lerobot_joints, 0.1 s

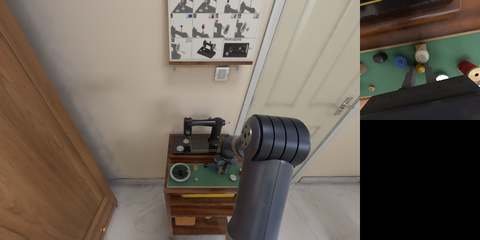R joints 13 32 96 0 52 -20, 465 -90 22, 0 0 -100, 13 -99 0, 24. Torso joints 356. Base. Head 0 32. Camera 31 153 644, 85 0 -53, 0 -100 0
{"j1.pos": 12.6, "j2.pos": 31.9, "j3.pos": 96.1, "j4.pos": 0.2, "j5.pos": 51.7, "j6.pos": -20.0, "grip.pos": 22, "t1.pos": 356.3, "forward.pos": 0.0, "left.pos": 0.0, "turn_left.pos": 0.0, "pan.pos": 0.1, "tilt.pos": 32.0}

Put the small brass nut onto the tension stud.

{"j1.pos": 12.6, "j2.pos": 32.0, "j3.pos": 96.1, "j4.pos": 0.2, "j5.pos": 51.7, "j6.pos": -20.0, "grip.pos": 15, "t1.pos": 356.3, "forward.pos": 0.0, "left.pos": 0.0, "turn_left.pos": 0.0, "pan.pos": 0.1, "tilt.pos": 32.0}
